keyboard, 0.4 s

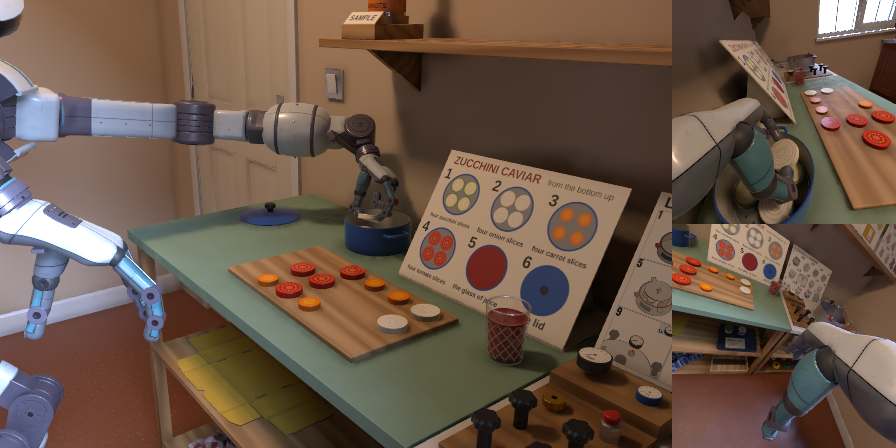R -301 357 685, 0 100 0, 100 0 9, 119, tips 21 -14 152, 30 130 154, 6 130 155. L 81 462 1435, -22 89 -39, -70 13 70, 30, tips 23 -23 137, 24 -93 139, 9 -55 84. Base. Camera 543, 0 32 95, 100 0 0

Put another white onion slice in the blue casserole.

L> a2 f36 s3 x3
